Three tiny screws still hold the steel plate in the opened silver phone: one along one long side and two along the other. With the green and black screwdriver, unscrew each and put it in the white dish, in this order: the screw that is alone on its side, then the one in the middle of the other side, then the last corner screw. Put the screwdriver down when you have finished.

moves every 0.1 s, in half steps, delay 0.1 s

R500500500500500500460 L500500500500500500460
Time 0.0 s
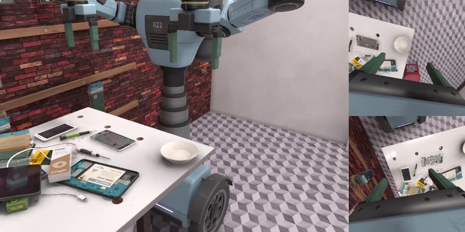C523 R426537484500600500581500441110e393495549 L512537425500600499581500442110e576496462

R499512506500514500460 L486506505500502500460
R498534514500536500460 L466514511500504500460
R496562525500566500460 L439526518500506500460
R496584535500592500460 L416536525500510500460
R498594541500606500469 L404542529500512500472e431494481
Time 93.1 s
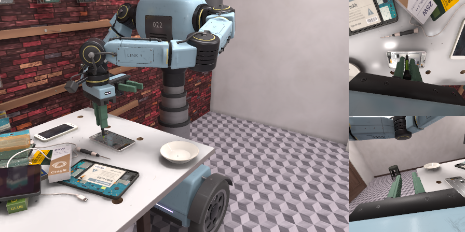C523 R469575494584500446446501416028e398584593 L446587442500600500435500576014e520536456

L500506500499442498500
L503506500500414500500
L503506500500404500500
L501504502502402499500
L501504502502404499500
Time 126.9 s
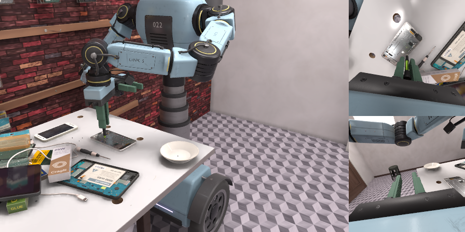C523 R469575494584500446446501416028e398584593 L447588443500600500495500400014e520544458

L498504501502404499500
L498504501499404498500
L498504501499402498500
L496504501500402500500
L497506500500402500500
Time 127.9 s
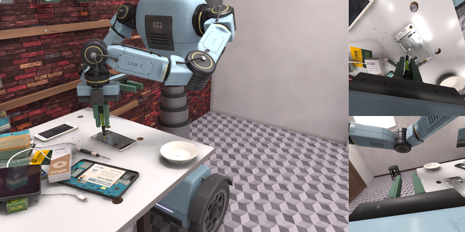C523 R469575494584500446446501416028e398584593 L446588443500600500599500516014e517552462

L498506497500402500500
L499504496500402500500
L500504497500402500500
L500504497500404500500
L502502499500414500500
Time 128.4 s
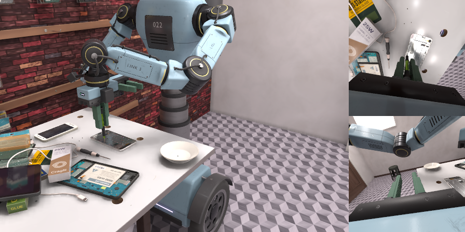C523 R469575493584500446446501416028e398584593 L446588443499600500548500588014e514557466

L500502500500450500500
hold
hold
L500496500
L500490500500508500500
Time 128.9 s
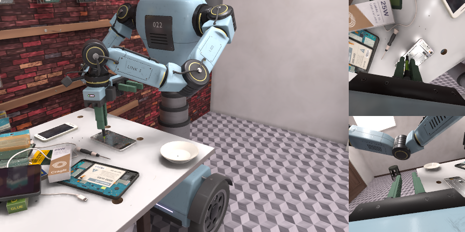C523 R469575494584500446446501416028e398584593 L446588443499600500510500599014e513559468

L500490500500548500500e505482486
L500494500500590500500e523458468
L500498500500610500500e531438457
L502500499500614500500
L502500499501614502500
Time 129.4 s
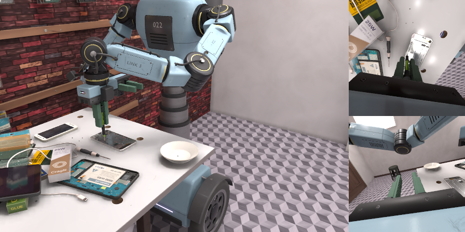C523 R469575493584500446446501416028e398584593 L446587443500600499561501579014e516551462

L500500500503614500500e506480491
L500500500500614500500
L500500500500616500500
L501500502500614500500
L500500500500614500500
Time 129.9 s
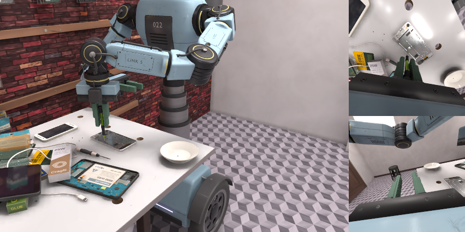C523 R469575493584500446446501416028e398584593 L446587443500600500599500485014e518545459

L500500500501614502500e504480492
L500500500501616502500
L502498499500614500500
L501500502500614500500
L500500500500616500500
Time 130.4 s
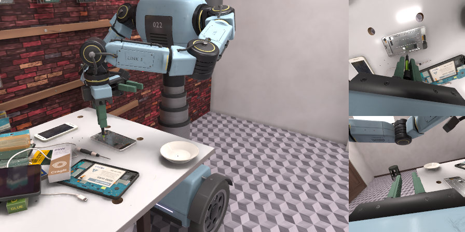C523 R469575493584500446446501416028e398584593 L446587443500600501536500407014e519541458

L502500499500614500500
L502500499500614500500
L500500500500616503500
L500500500500616503500e502482493
L500498500500616500500
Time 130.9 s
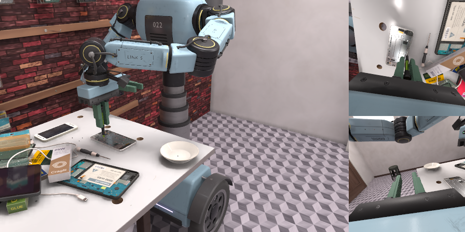C523 R469575493584500446446501416028e398584593 L447587442500600500436500423014e520539457

L500498500500614500500
L500500500500614500500
L500502500501614502500
L500504500501616502500
L500504500500616500500
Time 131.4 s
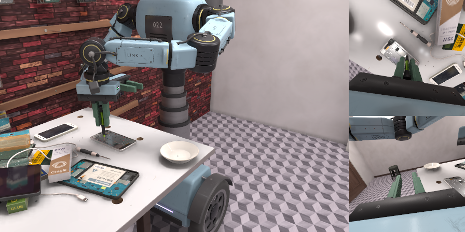C523 R469575493584500446446501416028e398584593 L447587442500600500402500519014e520536456

L500502500498606501500
L498500501500566503500
L500500500500524500500
hold
L500500500500500500500
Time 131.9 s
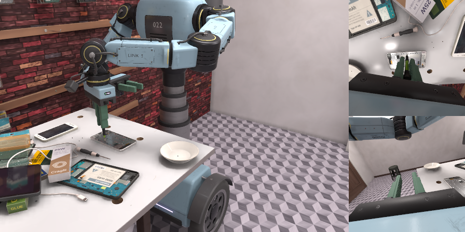C523 R469575493584500446446501416028e398584593 L446587442500600499439500579014e520536456

hold
L500502500
L500504500500494500500
L502506499500460500500
L502506499500424500500
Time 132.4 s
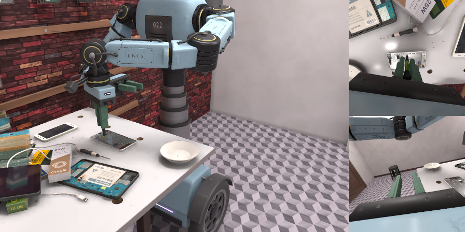C523 R469575493584500446446501416028e398584593 L446588442500600499438500578014e521536456

L503506500502406499500
L503504500500404497500
L503504500499402498500
L503504500500402500500
L503504500500402500500
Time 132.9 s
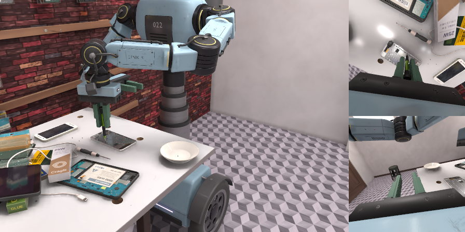C523 R469575494584500446446501416028e398584593 L447588442500600500401500510014e521538457

L501504502502402499500
L502504503500402497500
L502504503499402498500
L500504503500402500500
L500504503502402499500
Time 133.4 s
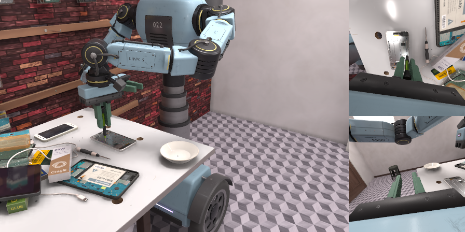C523 R469575494584500446446501416028e398584593 L447588443500600500430500429014e521542457

L500506503502402499500
L500504503500402500500
L500504503500402500500
L498504501502404499500
L497504502502404499500
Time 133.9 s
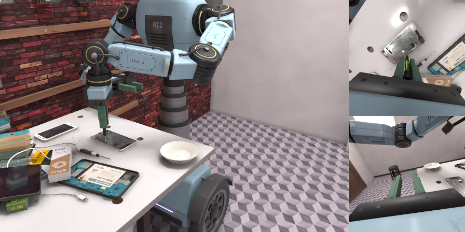C523 R469575494584500446446501416028e398584593 L447588444500600500513500401014e520546459

L497504502499402498500
L497504502500402500500
L497504500500402500500
L497504500500402500500
L497504500500402500500
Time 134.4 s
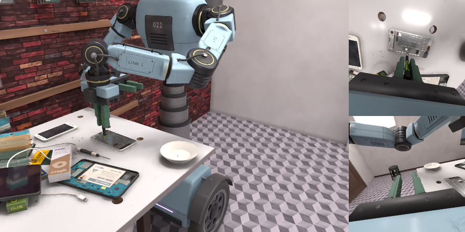C523 R469575494584500446446501416028e398584593 L447588444500600500585500447014e518550461

L497504500500402500500
L499506498500402500500
L499504498500402500500
L499504498500402500500
L498504497500402500500
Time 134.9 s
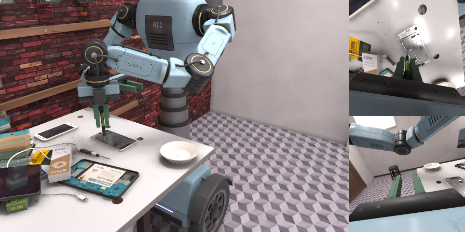C523 R469575494584500446446501416028e398584593 L446588444500600500594500534014e516554464

L498504497500402500500
L500504497500402500500
L500504497500404500500
L502502499500416500500
L500502500500450500500
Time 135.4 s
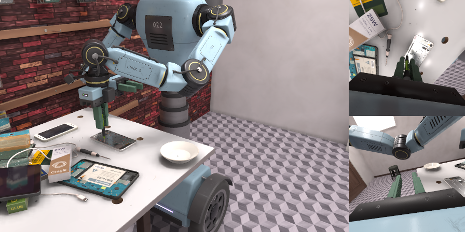C523 R469575493584500446446501416028e398584593 L446588443500600500532500595014e513559468

L500502500
hold
hold
L500494500
L500488500500508500500
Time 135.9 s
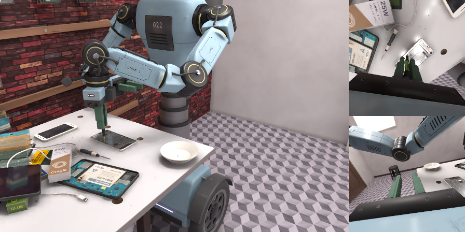C523 R469575494584500446446501416028e398584593 L446588443500600500510500599014e512560469

L500490500500548500500e508484487
L500496500500590500500e524458465
L500500500500610500500e539434451
L502500499501612502500e532436459
L503500500501614502500
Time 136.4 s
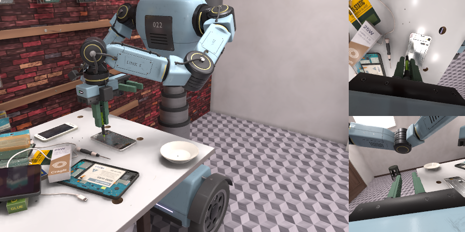C523 R469575493584500446446501416028e398584593 L446587443500600499569500573014e516552463

L500498500501614502500
L500500500500614500500
L502500499500614500500
L500500500500614500500e504480492
L500498500500614500500
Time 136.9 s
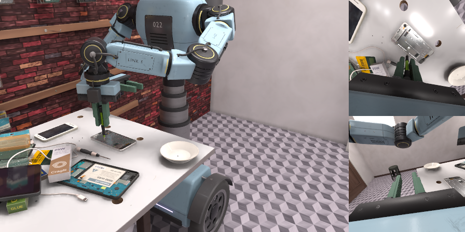C523 R469575493584500446446501416028e398584593 L446587443500600500597501475014e519545459

L500500500500614500500
L500500500500614500500
L502500499500612500500
L502500499500614500500
L500500500500614500500
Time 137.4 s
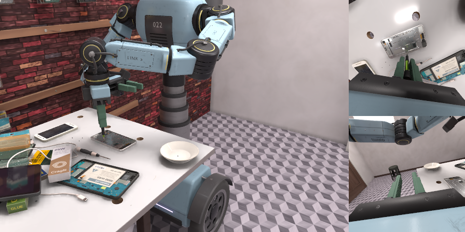C523 R469575493584500446446501416028e398584593 L446587443500600500527500404014e519542458

L500498500500614500500e502486496
L500500500501614502500
L502500499501614502500
L500500500500616500500
L500500500498614501500e504482495
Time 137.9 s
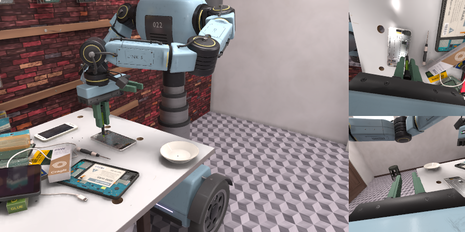C523 R469575493584500446446501416028e398584593 L447587442500600500429500430014e520539457

L500500500500614500500
L500500500501614502500
L500502500501614502500
L500504500500614500500
L500502500500614500500
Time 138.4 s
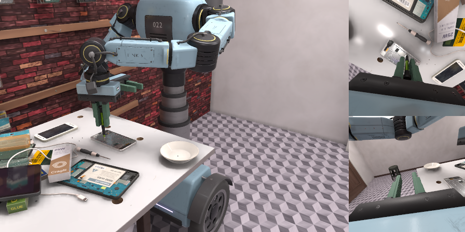C523 R469575493584500446446501416028e398584593 L447587442500600500404500527014e520536456

L498500501501606502500
L500500500500568503500
hold
hold
hold
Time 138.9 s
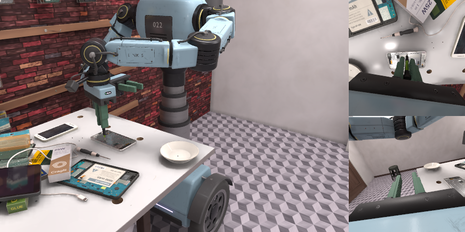C523 R469575493584500446446501416028e398584593 L446587442499600500437500578014e521535456

hold
L500504500
L500506500500478500500
L502506499502442499500
L503506500502414499500
L503506500499404498500
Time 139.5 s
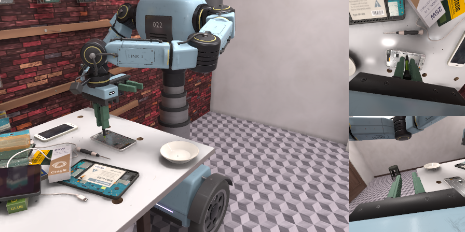C523 R469575494584500446446501416028e398584593 L447588442500600500418500557014e521536456

L504506502499404498500
L504504502502404499500
L504504502502402499500
L502504503500402497500
L501504502500404497500
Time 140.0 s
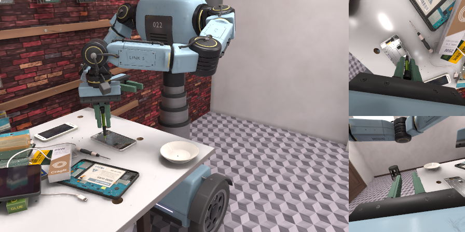C523 R469575494584500446446501416028e398584593 L447588443500600500404500472014e521539457

L501504502500404500500
L501504502500402500500
L501504504500402500500
L500504503500402497500
L500504503502402499500
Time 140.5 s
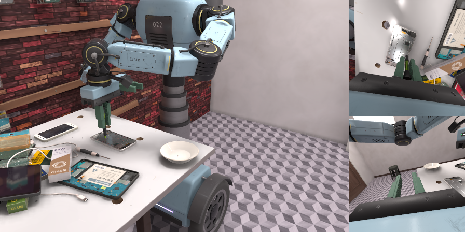C523 R469575494584500446446501416028e398584593 L448588443500600500461500408014e521543458

L500504503500404500500
L500504503500404500500
L498504504502404499500
L497504502502404499500
L497504502500402500500
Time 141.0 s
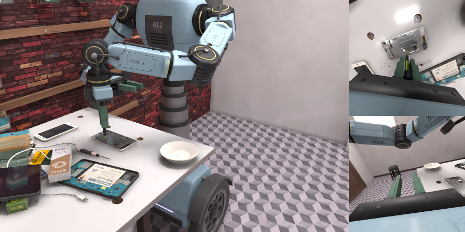C523 R469575494584500446446501416028e398584593 L447588444500600500547500412014e520546459

L498504501500402500500
L497504500500404500500
L497504500502402499500
L497504500500402500500
L497504500500402500500
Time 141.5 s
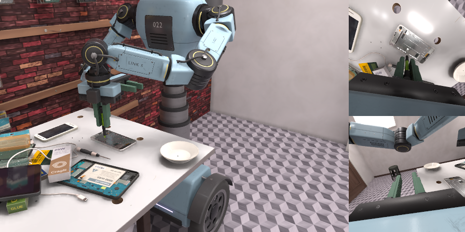C523 R469575494584500446446501416028e398584593 L447588444500600500598500482014e518550461

L497504500500404500500
L496504498500402500500
L498504497500404500500
L499504498500404500500
L500504497500402500500
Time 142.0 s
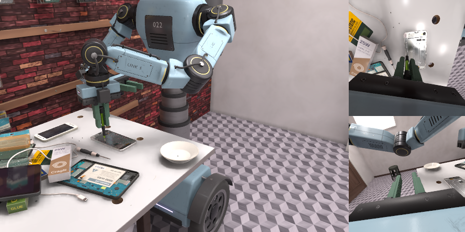C523 R469575494584500446446501416028e398584593 L446588443500600500576500565014e515555465

L500504497500404500500
L500504497500406500500
L499504498500432500500
L500500500500470500500
hold
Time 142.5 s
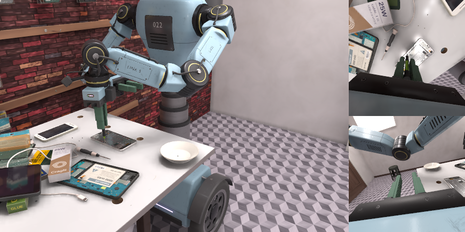C523 R469575494584500446446501416028e398584593 L446588443500600500511500599014e512559468

hold
L500494500
L500488500500508500500
L500490500500546500500e508482487
L500496500500590500500e525458467
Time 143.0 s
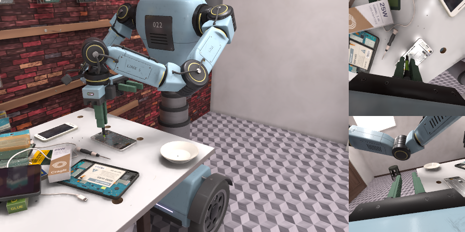C523 R469575493584500446446501416028e398584593 L446587443499600500517500599014e512559468

L500498500500612500500e532440456
L502500499501614502500
L502500499501612502500e514472482
L500500500501612502500
L500498500500616500500
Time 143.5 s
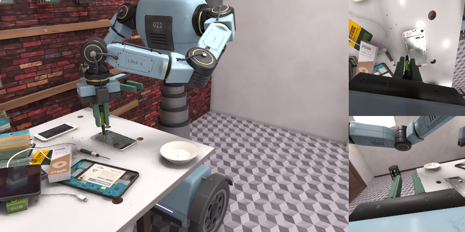C523 R469575493584500446446501416028e398584593 L446587443500600500593500538014e518549461

L500500500500614500500
L502500499500614500500
L502500499500614500500
L500500500500614500500e504478492
L500500500500614500500
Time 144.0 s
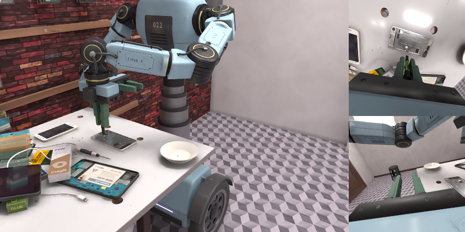C523 R469575493584500446446501416028e398584593 L446587443500600500578500438014e519545459

L502500499501614502500
L503500500501614502500
L500500500500614500500
L500500500498614501500
L500500500500616500500
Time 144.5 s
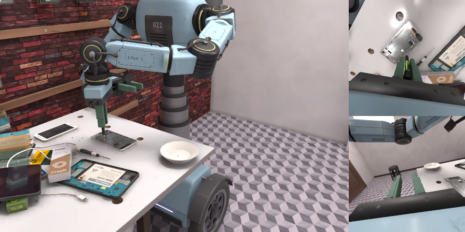C523 R469575493584500446446501416028e398584593 L447587443500600500484500401014e520541458

L502500499500614500500
L500498500500614500500e502484496
L500500500500614500500
L500500500501614502500
L500500500501616502500
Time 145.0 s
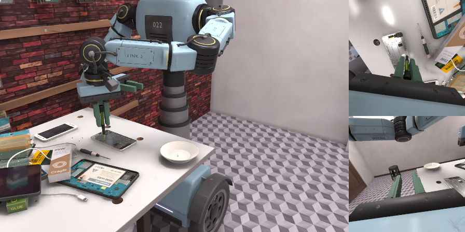C523 R469575494584500446446501416028e398584593 L447587442501600500406501465014e520538457

L500500500500616503500
L500504500498614501500
L500504500500614500500e500488497
L500500500500606500500
L500500500501568502500
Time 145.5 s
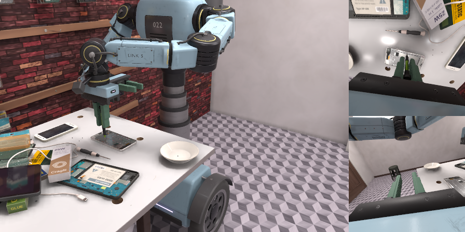C523 R469575493584500446446501416028e398584593 L447587442500600499424501565014e520536456

L500500500
L502500499500504500500
hold
L500500500
hold
L500498500
L500496500
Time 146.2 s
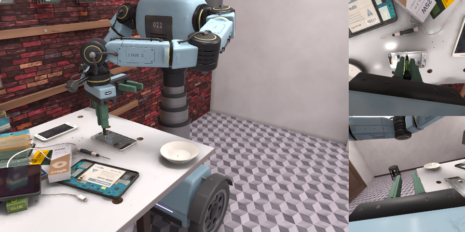C523 R469575493584500446446501416028e398584593 L447587443500600500438500579014e521535456

hold
L500498500
L500498500
L500496500
hold
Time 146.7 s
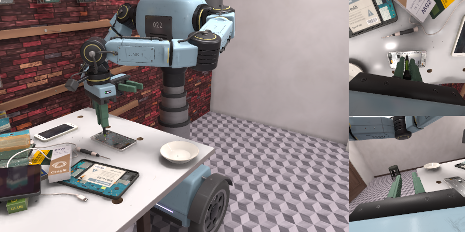C523 R469575493584500446446501416028e398584593 L447586443500600500438500579014e521535456

L500496500
hold
L500498500
L500498500
L500496500
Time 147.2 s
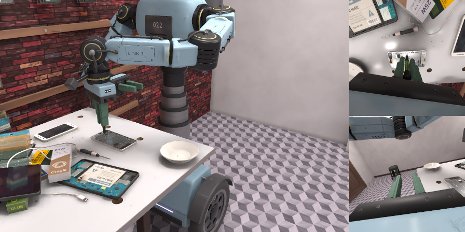C523 R469575493584500446446501416028e398584593 L447586443500600500438500579014e521535456

L500494500
L500492500
L500488500
L500484500
L500484500
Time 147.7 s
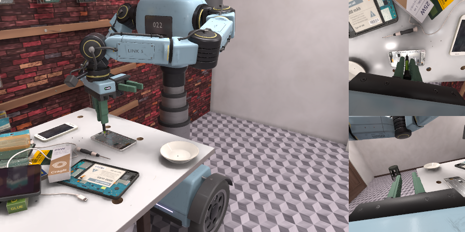C523 R469575493584500446446501416028e398584593 L447583442500600500438500579014e521534456

L500486500
hold
hold
hold
L500518500500484500500
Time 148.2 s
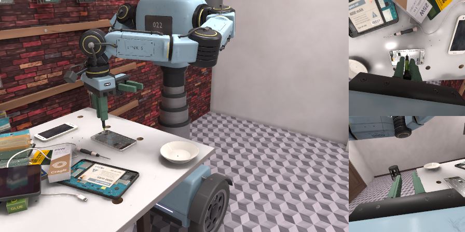C523 R469575493584500446446501416028e398584593 L447581442500600500438500579014e521533456

L500532500500470500500
L500526500500476500500
L500510500
hold
hold
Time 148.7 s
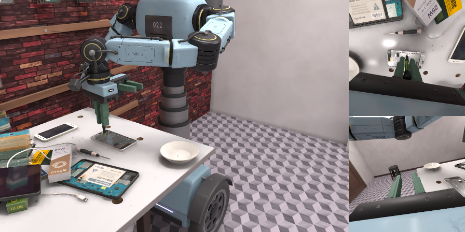C523 R469575494584500446446501416028e398584593 L447586443500600500427500569014e521535456

L500504500
L501508502
hold
L500502500
hold
